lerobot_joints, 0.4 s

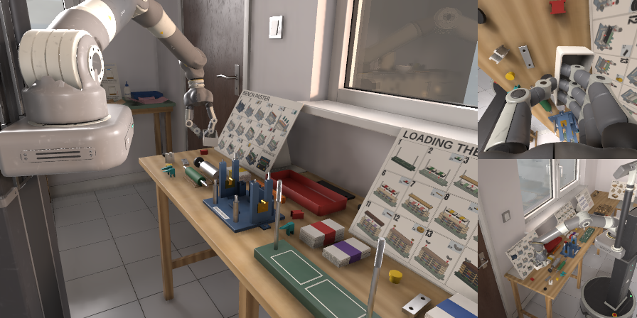R joints -77 61 -23 65 -9 74 42, 390 581 126, 10 -18 -98, 99 -7 12, 0, tips 0 -11 176, 30 9 178, 0 10 178, -30 10 178. Torso joints 755. Base. Camera 236 -723 463, 21 92 -32, 98 -22 2
{"j1.pos": -76.9, "j2.pos": 61.3, "j3.pos": -23.4, "j4.pos": 65.3, "j5.pos": -9.0, "j6.pos": 74.4, "j7.pos": 41.8, "grip.pos": 0, "thumb_x.pos": 0.0, "thumb_y.pos": -11.0, "thumb_z.pos": 175.5, "index_x.pos": 30.3, "index_y.pos": 9.1, "index_z.pos": 177.5, "middle_x.pos": 0.0, "middle_y.pos": 9.7, "middle_z.pos": 177.5, "ring_x.pos": -30.3, "ring_y.pos": 9.8, "ring_z.pos": 177.9, "t1.pos": 754.9, "forward.pos": 0.0, "left.pos": 0.0, "turn_left.pos": 0.0}

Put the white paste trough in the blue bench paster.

{"j1.pos": -80.2, "j2.pos": 47.4, "j3.pos": -25.4, "j4.pos": 79.3, "j5.pos": -12.2, "j6.pos": 74.1, "j7.pos": 39.9, "grip.pos": 0, "thumb_x.pos": 0.0, "thumb_y.pos": 11.4, "thumb_z.pos": 163.9, "index_x.pos": 30.3, "index_y.pos": -3.3, "index_z.pos": 172.5, "middle_x.pos": 0.0, "middle_y.pos": -0.9, "middle_z.pos": 172.8, "ring_x.pos": -30.3, "ring_y.pos": -1.8, "ring_z.pos": 173.1, "t1.pos": 754.8, "forward.pos": 0.0, "left.pos": 0.0, "turn_left.pos": 0.0}
